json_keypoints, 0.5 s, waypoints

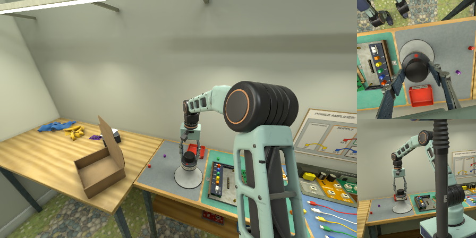R 552 107 166, -1 0 -100, 13 99 -1, 69. Camera 11 140 673, 88 4 -47, 5 -100 0
{"arm": {"points": [553.2, 107.4, 285.9, 546.2, 63.0, 166.1, 558.1, 150.8, 165.7]}}

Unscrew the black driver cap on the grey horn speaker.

{"arm": {"points": [551.7, 108.4, 286.7, 509.8, 92.9, 166.9, 593.3, 122.3, 166.6]}}
